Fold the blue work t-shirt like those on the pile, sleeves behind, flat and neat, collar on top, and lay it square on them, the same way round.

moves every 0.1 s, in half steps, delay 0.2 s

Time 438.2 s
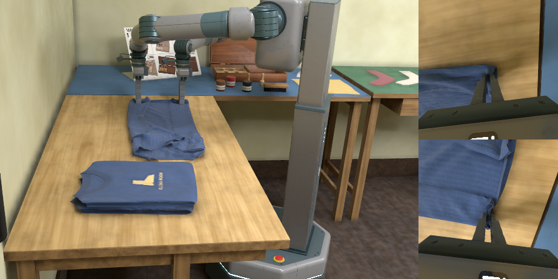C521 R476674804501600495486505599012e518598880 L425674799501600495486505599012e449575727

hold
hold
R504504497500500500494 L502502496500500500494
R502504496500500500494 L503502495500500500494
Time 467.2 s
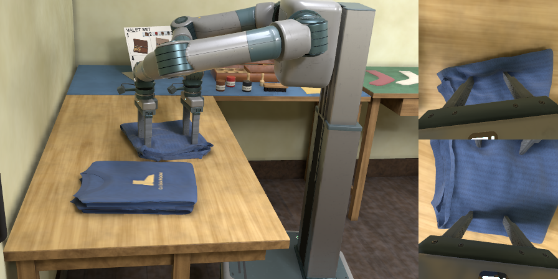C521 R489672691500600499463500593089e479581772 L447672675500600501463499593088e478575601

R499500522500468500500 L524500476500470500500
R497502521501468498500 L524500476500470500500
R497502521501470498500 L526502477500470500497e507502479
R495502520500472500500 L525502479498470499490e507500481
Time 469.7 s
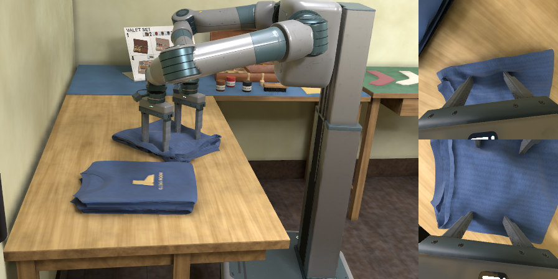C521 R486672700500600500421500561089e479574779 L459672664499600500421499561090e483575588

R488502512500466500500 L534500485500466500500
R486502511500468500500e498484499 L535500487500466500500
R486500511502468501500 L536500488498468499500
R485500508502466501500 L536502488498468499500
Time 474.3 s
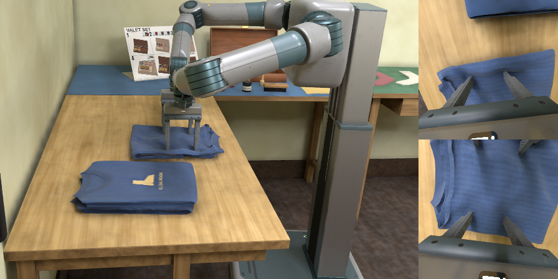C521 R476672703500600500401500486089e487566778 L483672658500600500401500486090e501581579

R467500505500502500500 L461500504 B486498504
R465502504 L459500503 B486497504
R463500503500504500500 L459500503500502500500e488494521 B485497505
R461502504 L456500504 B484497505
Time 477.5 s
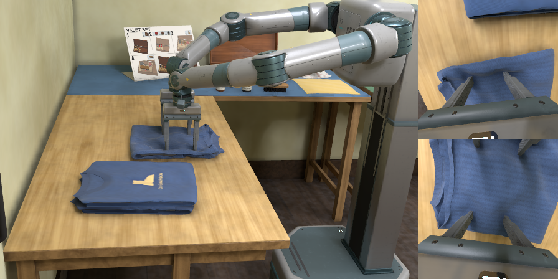C521 R475672703500600499401500485089e529573762 L482672658500600500401500486090e549581613

R482502501 L479500501500502500500 B493499502
R487500500 L482500501 B494499501
R487500500 L484502501 B495499501
R488502501 L488502503 B496499502
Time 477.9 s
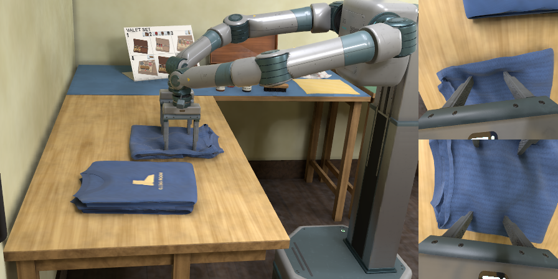C521 R475672703501600500401500486089e532575759 L481672658500600500401500486090e552581617

R491500500 L491500500 B497499501
B498500501
R497500501 L496502500 B498500500
hold
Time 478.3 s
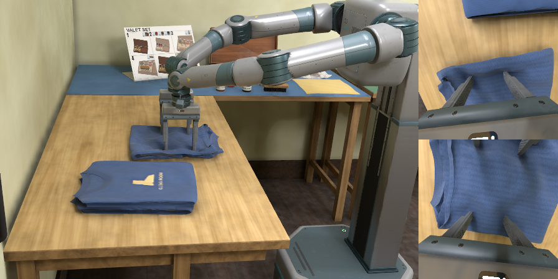C521 R474672703500600500401500486089e534575757 L481672658500600500401500486090e554581621

hold
hold
R502502501500502500500
L502500501
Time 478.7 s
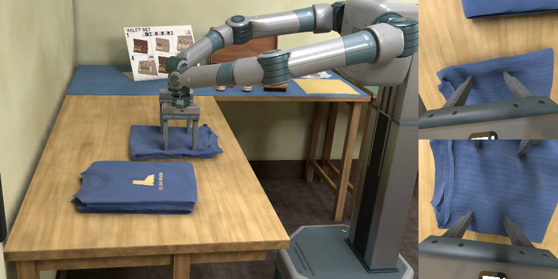C521 R474672703500600500401500485089e534576757 L481672658500600500401500486090e554582621

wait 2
R502498501 L502498501
R504498502
R508498502 L508498502
R516500503 L516500503
R527500504 L525500503
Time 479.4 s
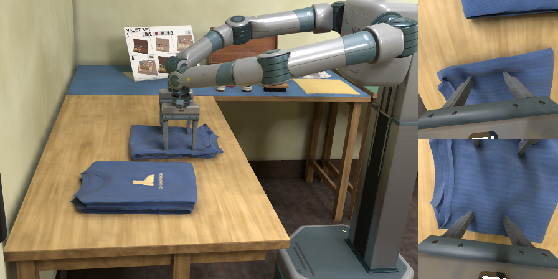C521 R474672703500600500401500486089e534576757 L481672658500600500401500486090e554581621

R537500506 L536500503
R548498507 L546498506
R554498507 L554498507
R561500506 L558500507
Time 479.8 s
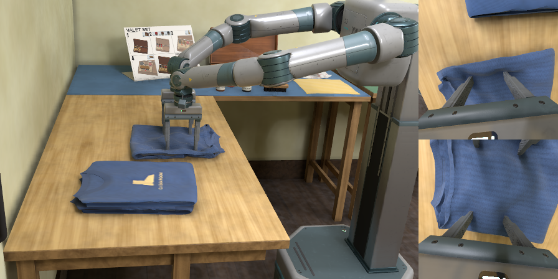C521 R477672703500600500401500486089e534574760 L483672659500600500401500486090e555581618

R562500509e499488535 L558500507
R563500507 L559500505
R562500509 L558498507
R563500507 L560500508e513496468
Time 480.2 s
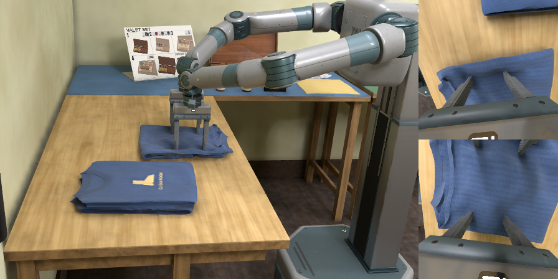C521 R485672704500600500401500486089e534572768 L491672660500600500401500486090e557581610

R562500509 L560500508
R562500509 L558500507
R562500509 L558500507
R563500507 L558498507
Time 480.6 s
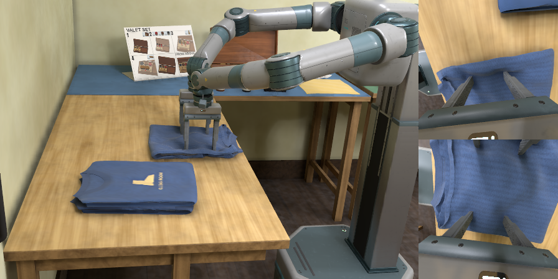C521 R494672705500600500401500486089e534570773 L500672661500600500401500486090e559580604

R562500509 L558498507500502500500
R556500508e501492516 L552500507
R550500506 L546500506
R541500506 L538500504
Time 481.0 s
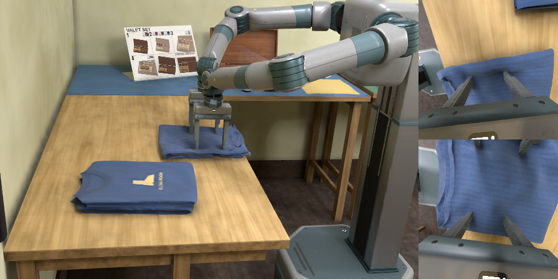C521 R504672707500600500401500486089e534568778 L509672662500600500401500486090e561580599

R533500504 L530500503
L519500502
hold
R508500502
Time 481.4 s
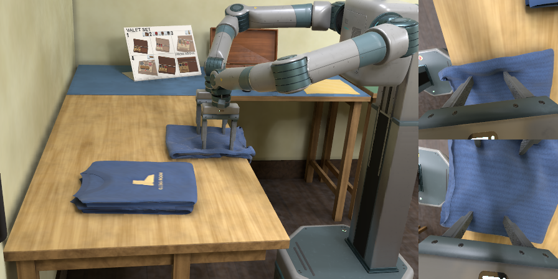C521 R510672708500600500401500486089e534567781 L516672663500600500401500487090e563580596

hold
hold
hold
hold
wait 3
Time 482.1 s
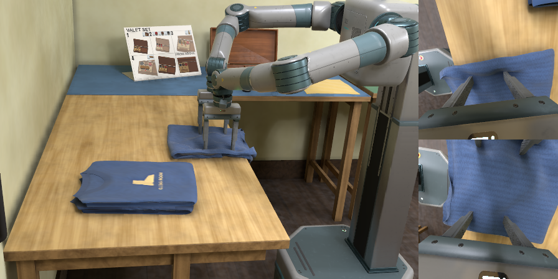C521 R511672708500600500401500486089e534567781 L517672663500600500401500487090e563580596

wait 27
Re499504493 Le497496505
R504502500e500502491 Le499492506
Re501498489 Le498490508
Re501496487 L502502501e500490509
Re501494487 Le501488512
Re502492486 Le501486512
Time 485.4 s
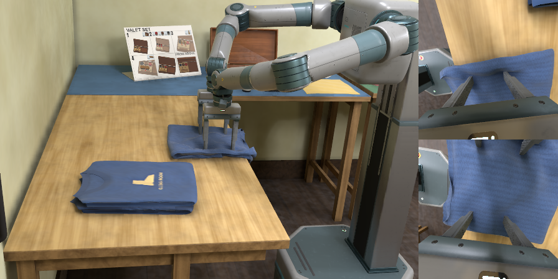C521 R511672708500600500401500486089e535566781 L517672663500600500401500487090e563579597

R502502501e502490486 Le502484514
Re503488484 Le502482514
Re503488484 Le504482515
Re506488483 Le503482517
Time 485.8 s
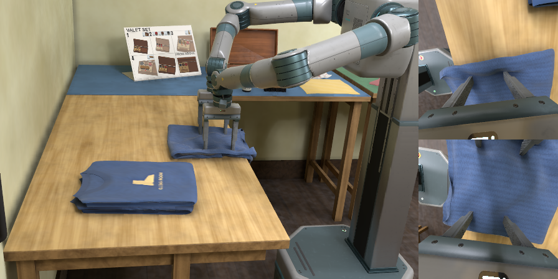C521 R511672708500600500401500486089e535564779 L517672663500600500401500487090e563576598

Re506488483 Le505482518
Re507486481 Le505480518
Re507488481 Le505480518
Re506488483 Le503482517
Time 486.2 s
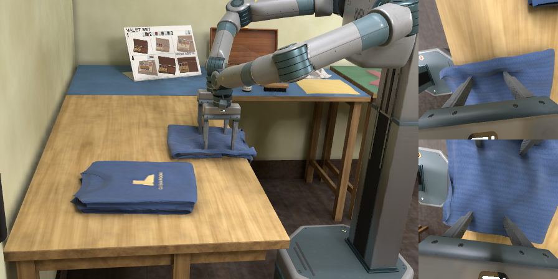C521 R511672708500600500401500486089e535561777 L517672663500600500401500487090e564573600

R504500502e507492485 L504498502e504484515
Re506494487 Le502488514
Re505496489 Le503490512
hold
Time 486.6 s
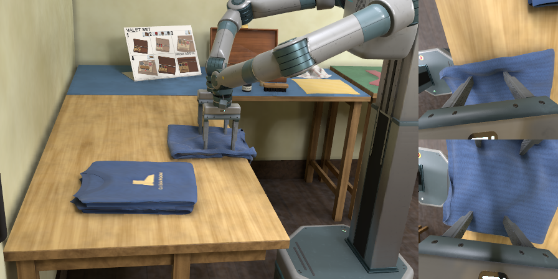C521 R511672708500600500401500486089e536558775 L517672663500600500401500487090e564569602

hold
hold
hold
hold
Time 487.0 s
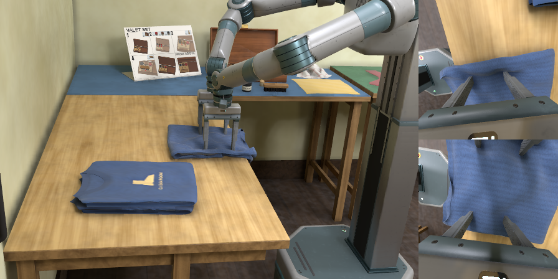C521 R511672708500600500401500486089e537557774 L517672663500600500401500487090e565568603

hold
R504484502502500501503
R504468500502500501506
R506444501
R510428502500500504504
R521424507499500517500
R533428511497500530505
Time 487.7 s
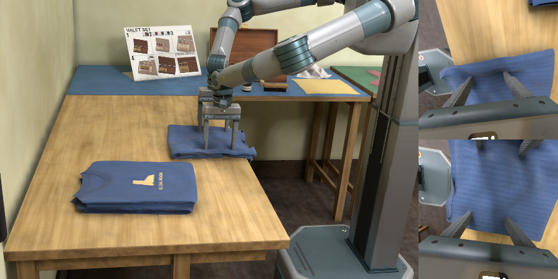C521 R512668708500600500401500486095e536555775 L517672663500600500401500487090e565568603

R548436516496500538500
R559444516493500543504
R567454518492498545500
R571466518492500545500
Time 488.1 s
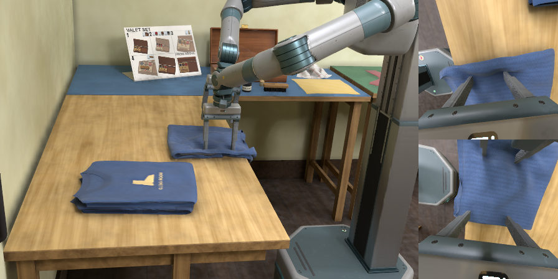C521 R516657710487599499402487486104e536546782 L517672663500600500401500487090e565568603

R570478515492500545500e510536511
R568488514492500545500
R567496512494500546500
R570502511494500546500
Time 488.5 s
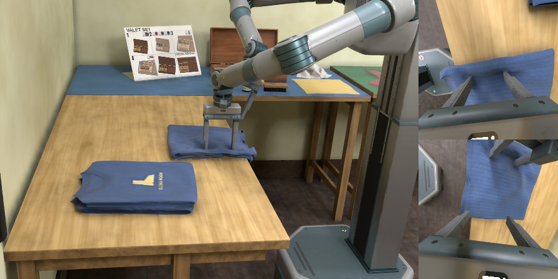C521 R527651713462593496408462487108e537547788 L517672663500600500401500487090e565568603

R570506511493500548500e534620489
R570508511491500547500e546632491
R567510512491500547500e558640494
R564512510493500548500e565636493
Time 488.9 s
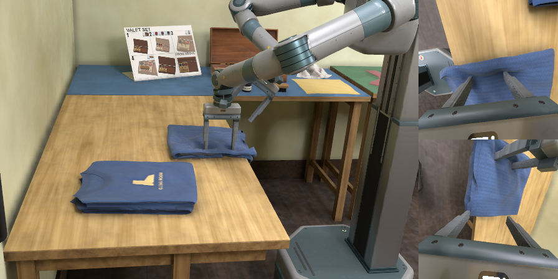C521 R537652715440580493421440488108e540561786 L517672663500600500401500487090e565567604

R556516508493500548500e573632494
R549518508493500548500e577622496
R541522506493500548500e579612497
R535526505493500548500e582602499
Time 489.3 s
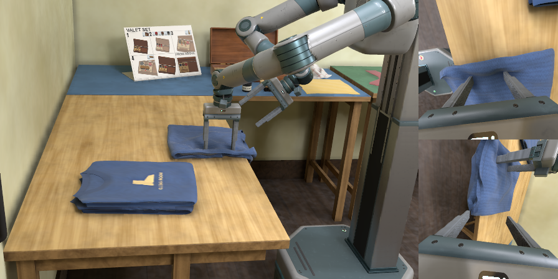C521 R547654717422562489439421491108e550583785 L517672663500600500401500487090e565567604

R531534505493500548500e587596503
R529542505494500546500e591590505
R527548504494500546500e592584501
R522552501494500546500e591578494
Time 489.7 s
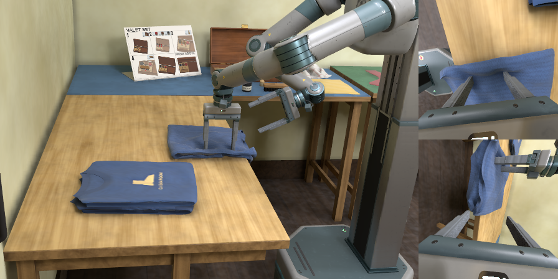C521 R553658717409539488462408495108e563601785 L517672663500600500401500487090e565567604

R517554501494498546500e590572487
R511554501494498546500e590566482
R504552500494498541500e585558482
R498546499495500535500e579550482
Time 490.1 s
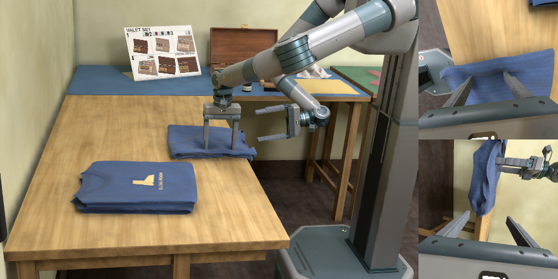C521 R556667718402513487487401498108e578614784 L517672663500600500401500487090e565567604

R496538500496500527500e566540482
R493530501499500522500e551528484
hold
hold
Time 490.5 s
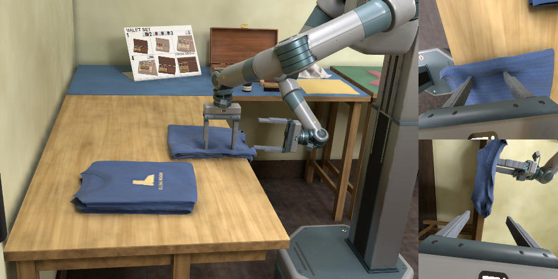C521 R556674718401491487509400502108e592623781 L517672663500600500401500487090e565567604

R500502500
hold
R502500501
hold
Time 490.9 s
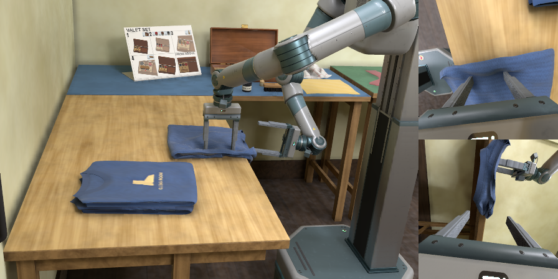C521 R555677718402486487514401502108e596625779 L517672663500600500401500487090e565567604

hold
R498498499499500502500
R493498497498500504500e508504502
R485498493499500506500e512506499
R479498493498500508500e514506498
R474498490499500511500e515508492
R468498487499500513497e518508489
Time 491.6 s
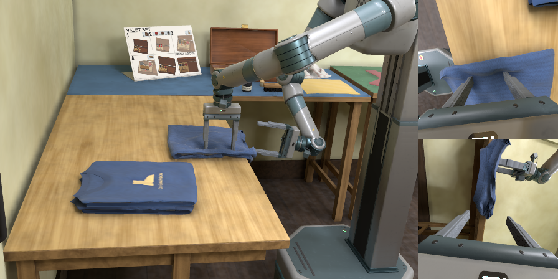C521 R554677717402484487515401502108e597626779 L517672663500600500401500487090e565567604

R464496488499500513500e521510488
R463496489499498511500e520510490
R462494491498500510500e518508491
R462494491498500508496e516506490
